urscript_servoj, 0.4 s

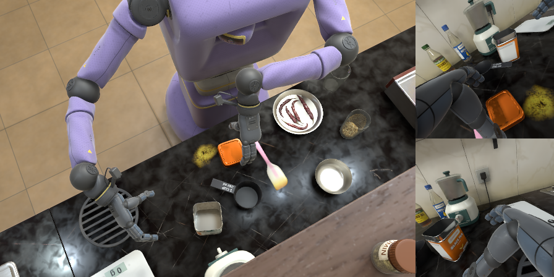R joints 41 56 -10 79 -86 55 -156, 629 -436 104, 23 78 -58, 96 -28 0, 83, tips 17 -18 100, 26 99 102, 7 99 102. L joints 90 -3 -83 91 -139 87 -86, 517 -138 79, 0 -23 -97, -100 2 0, 83, tips 17 18 100, 26 -99 103, 7 -99 103. Torso joints 232. Camera 817 -328 1054, -33 11 -94, 36 93 -2
servoj([0.7237, 0.9836, -0.1720, 1.3803, -1.4988, 0.9602, -2.7171]) # right
rq_move(0) # right
set_thumb([0.017, -0.018, 0.100]) # right
set_index([0.026, 0.099, 0.102]) # right
set_middle([0.007, 0.099, 0.102]) # right
servoj([1.5699, -0.0563, -1.4434, 1.5876, -2.4289, 1.5148, -1.4971]) # left
rq_move(0) # left
set_thumb([0.017, 0.018, 0.100]) # left
set_index([0.026, -0.099, 0.103]) # left
set_middle([0.007, -0.099, 0.103]) # left
set_torso([0.232])

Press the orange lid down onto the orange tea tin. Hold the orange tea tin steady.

servoj([0.7809, 0.9122, -0.2563, 1.4073, -1.6051, 0.9075, -2.6281]) # right
set_thumb([0.016, -0.018, 0.100]) # right
servoj([1.5752, -0.0656, -1.5334, 1.5555, -2.4271, 1.4344, -1.4515]) # left
set_thumb([0.016, 0.018, 0.100]) # left
